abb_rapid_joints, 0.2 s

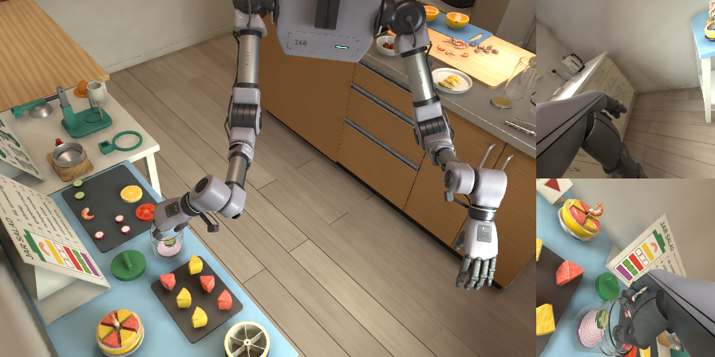R joints 36 -4 52 -49 -87 57, 582 -356 119, -30 -24 -92, 51 -86 6, 20, tips 15 23 124, 23 71 126, 5 45 63, -12 42 56, -28 39 51. L joints 23 24 89 24 -75 0, 592 425 175, 0 0 -100, -100 0 0, 96, tips 15 12 123, 26 -105 124, 5 -106 125, -16 -106 122, -40 -102 103. Torso joints 693. Base. Camera 1335 -2 1144, -70 -8 -71, -15 99 4
T_ROB_R: MoveAbsJ [35.8,-4.2,52.2,-49.0,-86.8,57.2], vmax, fine, tool0;
T_ROB_R: g_MoveTo 20.0;
T_ROB_R: Set_thumb [14.6,22.9,124.5];
T_ROB_R: Set_index [22.6,70.9,125.7];
T_ROB_R: Set_middle [5.0,44.9,62.7];
T_ROB_R: Set_ring [-11.7,41.9,56.1];
T_ROB_R: Set_little [-27.6,39.3,51.4];
T_ROB_L: MoveAbsJ [23.3,23.9,88.9,24.0,-75.3,-0.4], vmax, fine, tool0;
T_ROB_L: g_MoveTo 96.0;
T_ROB_L: Set_thumb [15.0,12.0,123.1];
T_ROB_L: Set_index [25.9,-105.4,124.4];
T_ROB_L: Set_middle [5.0,-106.2,125.3];
T_ROB_L: Set_ring [-16.1,-106.3,121.7];
T_ROB_L: Set_little [-39.7,-102.0,103.2];
Set_torso [692.9];
Set_base [0.0,0.0,0.0];

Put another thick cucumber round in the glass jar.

T_ROB_R: g_MoveTo 22.4;
T_ROB_R: Set_thumb [14.6,20.9,124.4];
T_ROB_R: Set_index [22.4,72.9,125.7];
T_ROB_R: Set_middle [5.0,43.9,66.7];
T_ROB_R: Set_ring [-11.7,40.9,59.6];
T_ROB_R: Set_little [-27.6,38.3,54.4];
Set_base [-0.1,0.0,0.0];
